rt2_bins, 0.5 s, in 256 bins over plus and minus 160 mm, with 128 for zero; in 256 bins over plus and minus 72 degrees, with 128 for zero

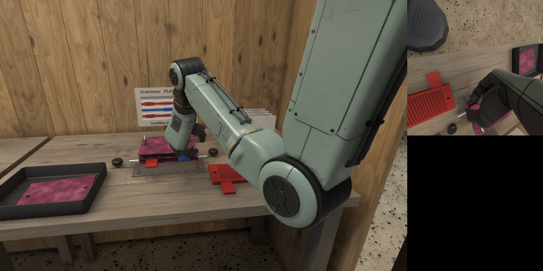R 406 -326 966, -8 -79 -61, 50 50 -71, 23, tips 20 33 148, 27 74 150, 5 76 150, -16 75 145. Base. Camera 158 280 1261, 32 -87 -37, -94 -35 0

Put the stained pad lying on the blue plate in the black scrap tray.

0 161 149 123 124 155 185 244 129 138 126 128 124 127 128 126 127 128 128 128 128 128 128
